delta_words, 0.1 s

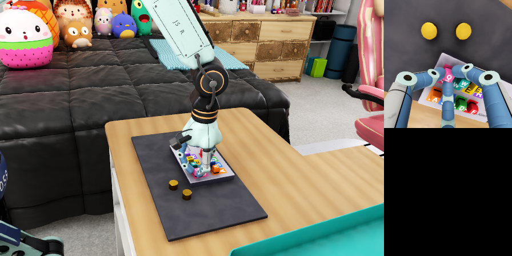R 46 470 628, -2 100 1, -29 -2 96, 12, tips 0 -12 145, 14 6 145, -12 7 145. Base. Camera 517, 3 49 87, 100 -7 0

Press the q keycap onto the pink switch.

R left 1 up 1 away 1 tipaway 0 close 12t500510495i483492491m515492492 B500500500
